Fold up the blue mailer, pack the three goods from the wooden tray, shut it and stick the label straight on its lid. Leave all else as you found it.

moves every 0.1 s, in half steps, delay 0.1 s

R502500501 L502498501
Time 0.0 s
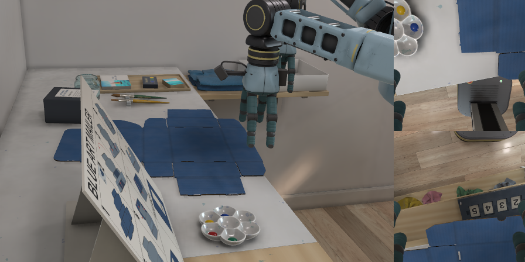C523 R564585552501600500502500400112t519434631i519566631m481566631r481434631e602514617 L536584456500600500498500600112t519566631i519434631m481434631r481566631e592539405

B503497501
B510489504
R499500502 B520478509
L496502507 B530468513
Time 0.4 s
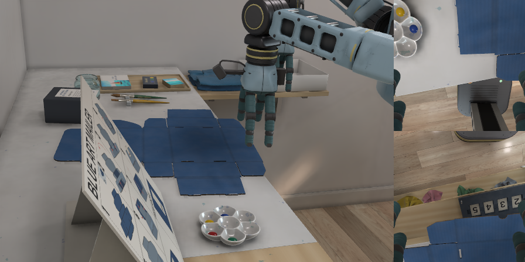C523 R560585555500600501504501400112t519434631i519566631m481566631r481434631e596515621 L533584458500600500497500600112t519566631i519434631m481434631r481566631e589539409

B536462515
B539458516
B539458516
B537462515
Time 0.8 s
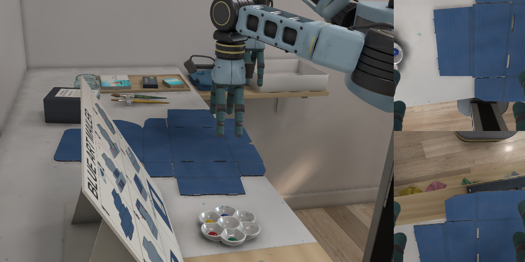C523 R542586567501600500508500400112t519434631i519566631m481566631r481434631e580515631 L519584469501600500492500600112t519566631i519434631m481434631r481566631e580539420

B531468513
B522476509
B512487505
hold
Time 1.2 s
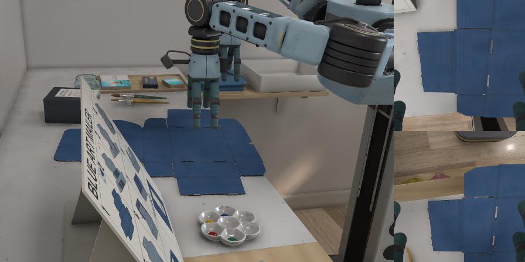C523 R528586575501600500511500401112t519434631i519566631m481566631r481434631e560514642 L508584478501600499489501599112t519566631i519434631m481434631r481566631e569539431

hold
hold
hold
hold
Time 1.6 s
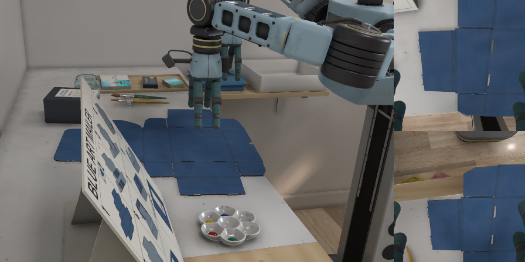C523 R529585574500600501511500401112t519434631i519566631m481566631r481434631e560514642 L510584476500600500489500599112t519566631i519434631m481434631r481566631e569539431

hold
hold
hold
hold
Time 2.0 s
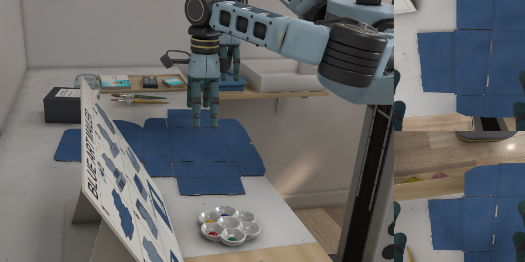C523 R528585575501600500511500401112t519434631i519566631m481566631r481434631e560514642 L509584477501600500489500599112t519566631i519434631m481434631r481566631e569539431

hold
hold
hold
hold
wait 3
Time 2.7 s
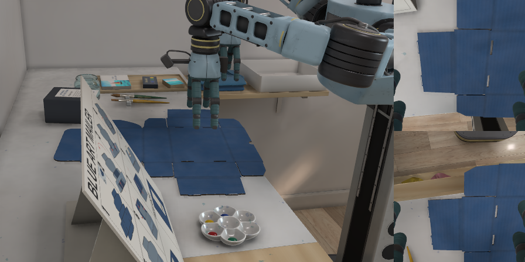C523 R528585575501600500511500401112t519434631i519566631m481566631r481434631e560514642 L509584477500600500489500599112t519566631i519434631m481434631r481566631e569539431

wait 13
R508506484503486506500t500512500i500488500m500488500r500512500 L497508510500484500500t500488500i500512500m500512500r500488500
R514516464510468512500 L492518520500466500500
R522528439517444520500t500511500i500489500m500489500r500511500 L483532532500444500500t500489500i500511500m500511500r500489500
R528536420520428526500t500510499i500490499m500490499r500510499 L479544541500428500500t500498501i500504501m500504501r500496501
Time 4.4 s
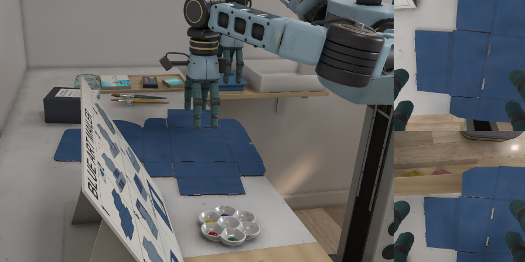C523 R529587571496600504522504402094t519445631i519556632m481556632r481444632e559513640 L508586479501600500477500597095t519555631i519444632m481444632r481556631e568540432

R533542409523416530500t500511498i500490500m500490500r500510500 L475550548500416500500t500485501i500523501m500523501r500477501
R536544404522412532500t500511493i500489495m500489495r500511495 L474552554499408502500t500497499i500503499m500503499r500497499
R538546405522410532500t500515485i500488488m500488488r500512488e465476363 L473554556501406503500i500500499m500500499r500500499
R538546405522410532500t500515483i500483482m500483482r500517482e476482359 L472554558501406503500
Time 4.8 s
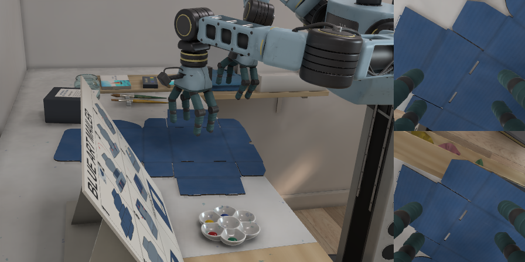C523 R534594556475596511562524425068t519459627i519544629m481544629r481456629e550508622 L503595487501600500433501575076t519547632i519455632m481455632r481545632e563542437

R538546405522410532500t500512487i500486485m500486485r500514485e486492358 L473554556501406503500
R535546406522410532500t500507492i500490488m500490488r500511488e494502359 L473554556499408502500
R533544409523412530500t500503497i500496495m500496495r500504495e504508367 L475552552499412502500
R532542415521418529500t500502498i500498497m500498497r500502497e511512378 L477546549501420503500
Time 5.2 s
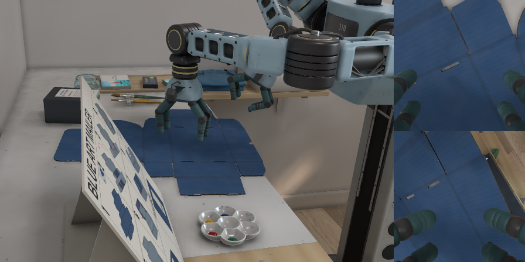C523 R539602540453588506584546470037t519474611i519527612m481527612r481473612e547506597 L498604496501600500404501528084t519550631i519451632m481451632r481550632e557546445

R528534433515434523500i500498499m500498499r500502499 L483536538501436503500
R520524452510452516500t500505497i500492496m500492496r500508496 L487524529501452503500
R512512472506472510500t500502499i500497499m500497499r500503499 L494514517
Rt500499501i500501500m500501500r500499500 L497506510500488500500
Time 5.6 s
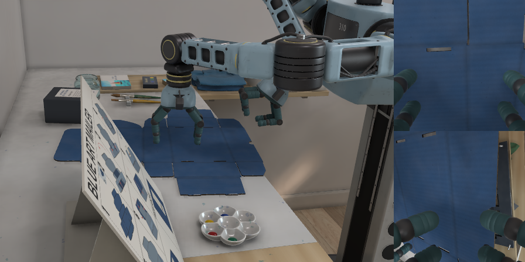C523 R543608528442581494581558508028t519478608i519522609m481522609r481478609e549508578 L495611503500600500400500490084t519550631i519450632m481450632r481550632e553549453

hold
Rt500498501i500502500m500502500
Rr500499500
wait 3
R503498504 L504498502
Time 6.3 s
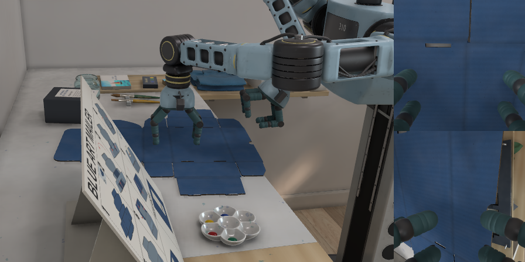C523 R543608527442581494580559509034t519475610i519525609m481525609r481475610e549508577 L495611503500600500401500489084t519550631i519450632m481450632r481550632e552549453

hold
hold
hold
R502506501 L503506499
R501516498 L503516499
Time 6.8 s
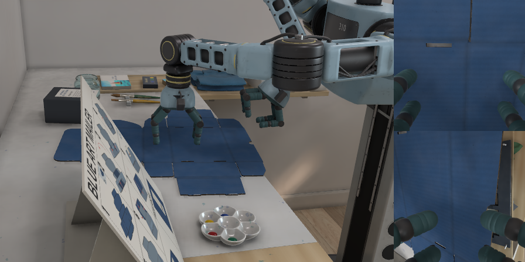C523 R543608528442581494580559509034t519475610i519525609m481525609r481475610e549508577 L495611503500600500401500489084t519550631i519450632m481450632r481550632e552549453

R502526496 L504530497
R500532496e485530485 L503536495
R500528496e481536493 L504532497
R501522498e479534501 L504524497
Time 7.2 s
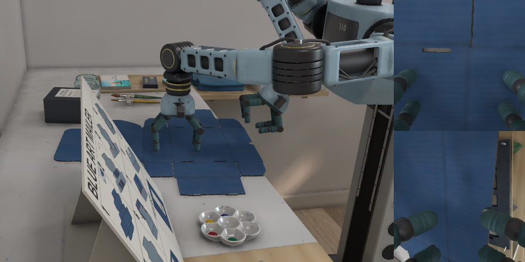C523 R543613527442581494580559509034t519475610i519525609m481525609r481475610e548512574 L495617502501600500401501489084t519550631i519450632m481450632r481550632e553552453

hold
R502504501 L502504501
hold
hold
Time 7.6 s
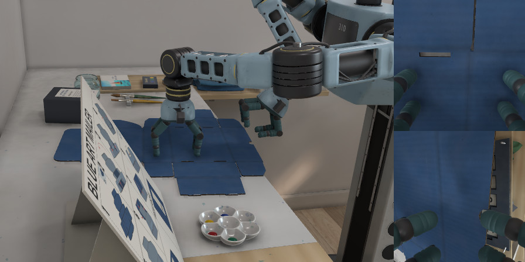C523 R542614526442581494580559509034t519475610i519525609m481525609r481475610e546515575 L495618502500600500401500489084t519550631i519450632m481450632r481550632e553553453

R502500501
hold
L502502501
L502508501
L502512501
L502516501
L504516502
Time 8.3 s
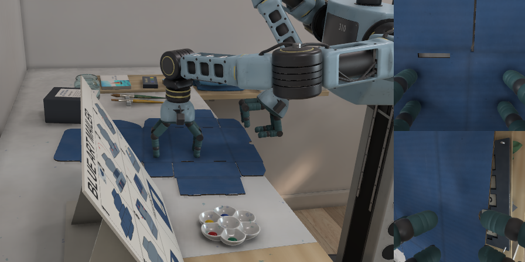C523 R543614526442581494580559509034t519475610i519525609m481525609r481475610e546515575 L495619502500600500401500489084t519550631i519450632m481450632r481550632e553553453

L504522502i500500499r500501499
L502526501m500499499
L502528501i500499500
L502528501
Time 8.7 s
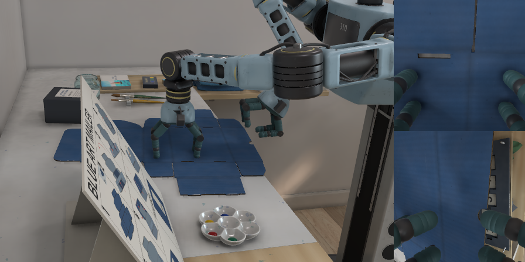C523 R543614526441581494580559509034t519475610i519525609m481525609r481475610e546515574 L495620502500600500401500489084t519550630i519451631m481451631r481550631e553554454

L502530501t500499501
Li500499501r500500501
hold
Li500499501m500498501
hold
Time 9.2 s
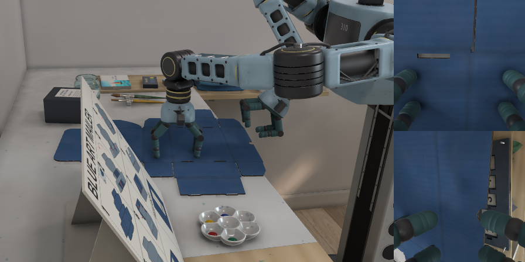C523 R543614526441581494580559509034t519475610i519525609m481525609r481475610e546515575 L495620502500600500401500489084t519550631i519450631m481450630r481550631e552554454

hold
R497508501e492510503 L502532501i500499501
R497516501e488520501 Lt500500501
R497526501e478538504
R496532500e474550507
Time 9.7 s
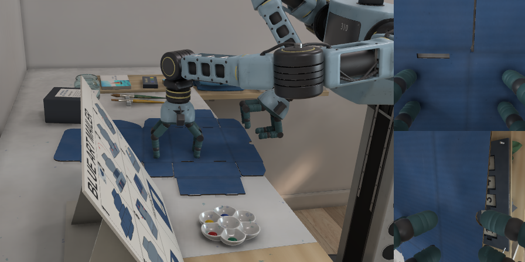C523 R543616527441581494580559509034t519475610i519525609m481525609r481475610e545517575 L495620502500600500401500489084t519550631i519450631m481450631r481550631e552554454

R495530502e476548508 Lm500498501
R496524503e483536507
R495518502e488524505 Li500499501
R493514501 L504534502
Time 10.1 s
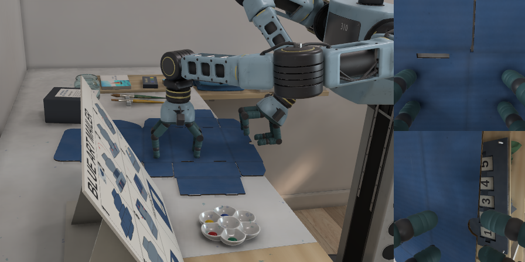C523 R543621527441581494580559510034t519475610i519525609m481525609r481475610e541525576 L495620502500600500401500489084t519550631i519450631m481450631r481549631e552554454

R488510498 Lr500501500
R483506498
R479502498 Lr500501500
R478500500
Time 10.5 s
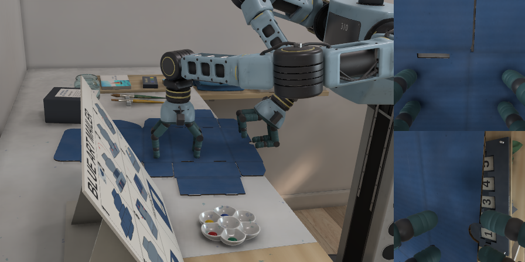C523 R541622526441581494580559509034t519475610i519525609m481525609r481475610e540527576 L495620502500600500401500489084t519550631i519450631m481450631r481550631e552553454

R484494501 Lt500501500i500498500
R487488500 Lr500501500
R488488498 L502534501
R489490499
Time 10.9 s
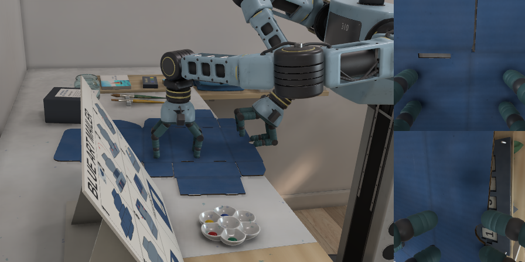C523 R540621526442581494580559510034t519475610i519526610m481526610r481475610e540526577 L495620502501600500401501489084t519551631i519451631m481451631r481551631e552554454

R489492499 Lt500499500m500496500
R489492499 Li500496500
R488490498
R487486500 Lt499499500m500496500
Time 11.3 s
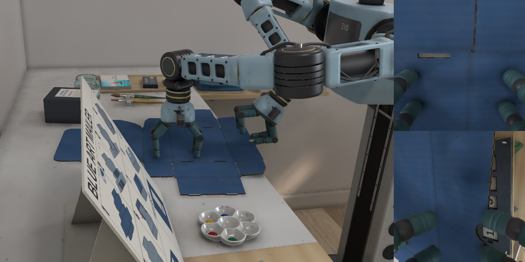C523 R540619526442581494580559510035t519475610i519526610m481526610r481475610e540525578 L495620502501600500401501489084t519551631i519451631m481451631r481550631e552554454

R487484500i500498499m500498499
R485482499 Li500496500
R483480498 Lm500495500r500500501
R481478497i500497498m500498498
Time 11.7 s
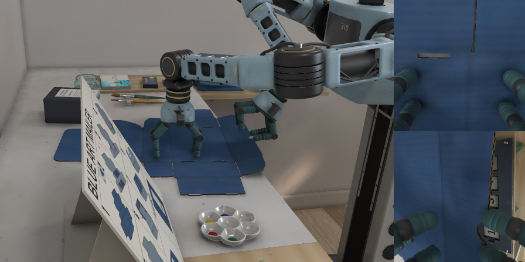C523 R539616526442581494581559510035t519475610i519526610m481526610r481475610e540523580 L495620502501600500401501489084t518550631i519451631m481451631r481550631e552554454

R479476498m500497498 Lt500499501
R474474498 Li500496500
R471474496
R468474497e504482518 Lm500495499
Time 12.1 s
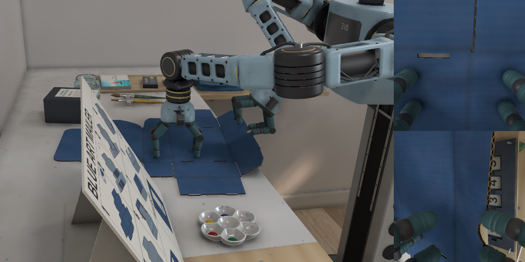C523 R537612526442581494581559510034t519475610i519525609m481525609r481475610e540521582 L495620502500600500401500489084t518550631i519450631m481451631r481550631e552554454

R463476497e506478519 Li500495500
R460478495i500498499
R455480495
R453484496i500499500 Lt500498500m500502500
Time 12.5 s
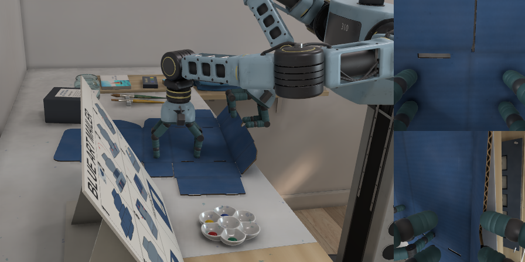C523 R532607525442581494581558510033t519475610i519524608m481524608r481475610e541517586 L495620502500600500401500489084t518550631i519451631m481446631r481550631e552554454

R449488494 Lr500499500
R448494496i500500501m500500501 Lm500503501
R446500495i500500502m500501502
R448504496i500501502
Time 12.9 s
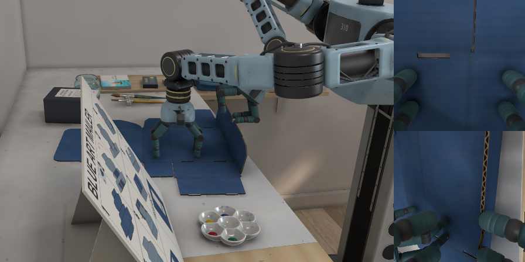C523 R525605525442581494581558509032t519475610i519523608m481523608r481475610e541517589 L495620502500600499401500489084t518550631i519450631m481448631r481550631e552554454

R446512495m500502503 Lm500502500
R449516494i500502502 Lm500503500
R454520494 Lt501499501
R459522497i500502502m500501501
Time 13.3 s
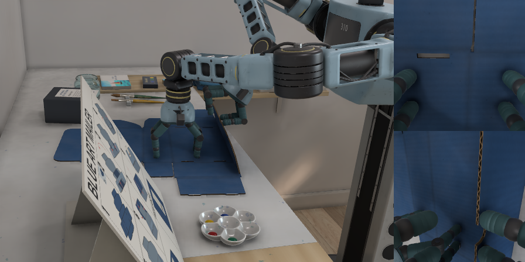C523 R517606524442581494581558509033t519475610i519524609m481525610r481475610e540519590 L495620502500600499401500489084t518550631i519450631m481448631r481550631e552554454

R466524496 Lm500503501
R472522497 Lm500504501
R480518499 Li500495501
Re500500496
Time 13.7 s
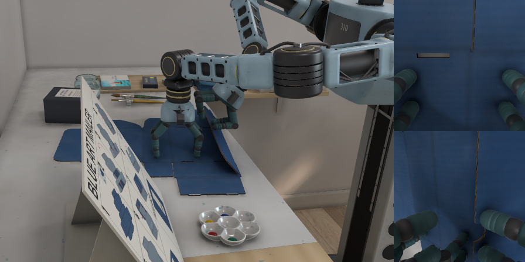C523 R511610523442581494581558509034t519475610i519525610m481525610r481475610e539522589 L495620502500600499401500489084t519550631i519450631m481449631r481550631e552554454

hold
Lt500499500m500504501
Rm500502501 Lm500504501r500499501
Ri500502501
R504498502t500489509i500516511m500516511r500487510 Li500494500
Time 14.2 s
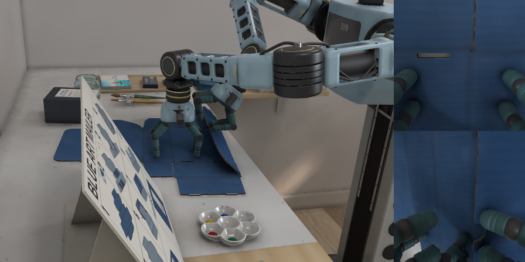C523 R511610523442581494581559509033t519475610i519525610m481525610r481475610e539522589 L495620502500600499401500489084t519550631i519450631m481449631r481550631e552554454

R514490503t500482519i500528523m500528523r500479521 Lm500504501
R529482504t500484519i500528522m500528522
R540480505i500516514m500516514 Lm500505501
R549484505t500496504i500504506m500503506
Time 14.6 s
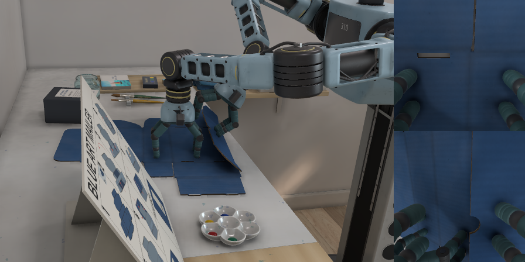C523 R514608524442581494581558509071t519458627i519546629m481547629r481458627e539520590 L495620502501600500401500489084t519550631i519450631m481450631r481551631e552554454

R559488508i500497503m500496501
R573488511500500496500i500495501m500494499e510480498
R588482516501500485500i500495500m500494498e510478507
R588480534499510472500i500496497m500497497e507480531 Lr500498501
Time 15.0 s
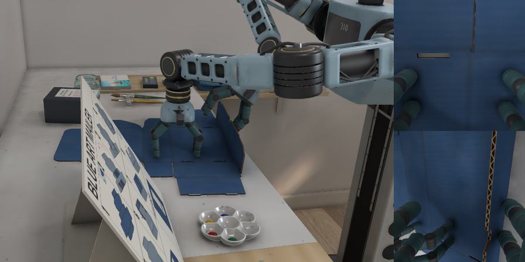C523 R524605525442581493581558509078t519455631i519550635m481549634r481454631e541517589 L495620502500600500401500489084t519550631i519450631m481449631r481550631e552554454

R571488559493528465500i500498496 Lm500505500
R548498586488546462500 Li500494499
R533506602486556461500 Lt499499501
R525510612484560460500 Lm500505500
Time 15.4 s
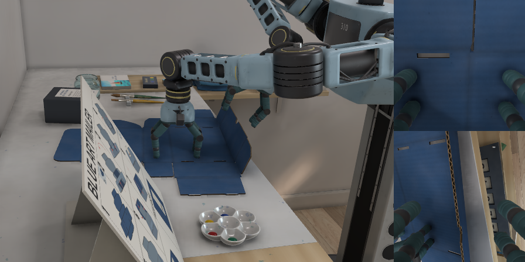C523 R537603533456590497590544496074t519455631i519545632m481545631r481454631e541515598 L495620502500600500401500489084t519550631i519450631m481450631r481550631e552554454

R522512615484562460500 Li500494500
R514514613486562461500e531528640 Lm500505501
R502518605486562466500e541530634
R487522595487566473500
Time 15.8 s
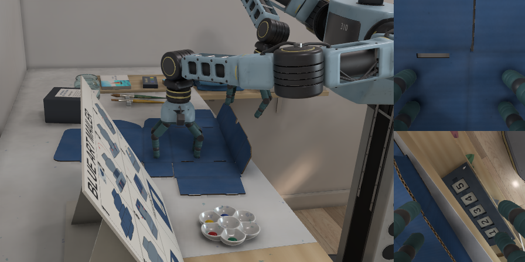C523 R542605552476597499589522461075t519455631i519546631m481545631r481454631e543519621 L495620502500600499401500489084t519550631i519450631m481450630r481550631e552554454

R470528584488570485500
R456534576490572493500
R445536568492572498500e533552567
R446540556493562501500e525554551
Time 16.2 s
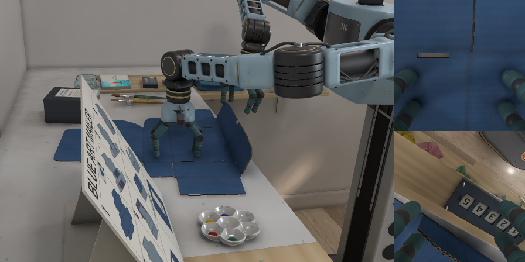C523 R538609568487599498569507428075t519455631i519546631m481545631r481454631e551526639 L495620502500600499401500489084t519550631i519450631m481450631r481550631e552554454

R456544538496542500500e512556533 Lt499500500
R462540525497522501500e506544519 Lm500506502
R460524525
R451512524
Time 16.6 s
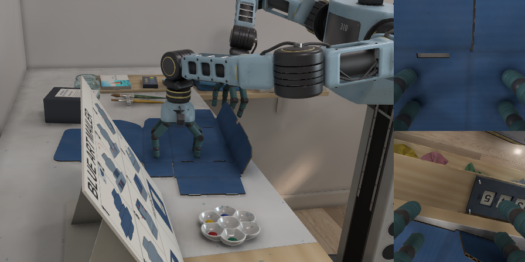C523 R530616575487599498546504411075t519455631i519546631m481545631r481454631e554535646 L495620502500600500401500489084t518550631i519450631m481450631r481550631e553554454

R442504520
R438502506 Lr500498500
R435500491
R437500474
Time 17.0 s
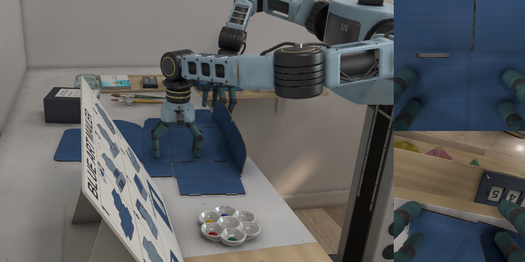C523 R522617579486599498545504411075t519455631i519546631m481546631r481454631e554536647 L495620502500600500401500489084t518550631i519450631m481450631r481550631e553554454

R444500460
R455502448 Li500496500
R466502440m500499500 Lm500505501
R479500435 Lt500499500i500500501
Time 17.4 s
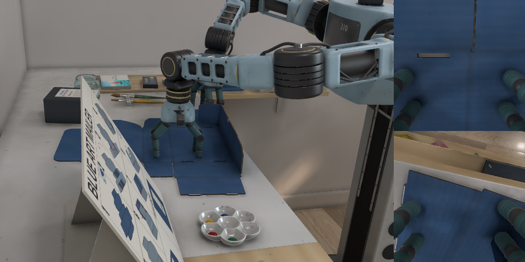C523 R512617572486599498545504411075t519455631i519546631m481546631r481454631e546536637 L495620502500600500401500489089t518551631i519445631m481450631r481551631e553554454

R492500433e467492442 Li500501500
R498500438 Li500502500
R502502449 Li500503500
R504502457 Li500504500m500505502
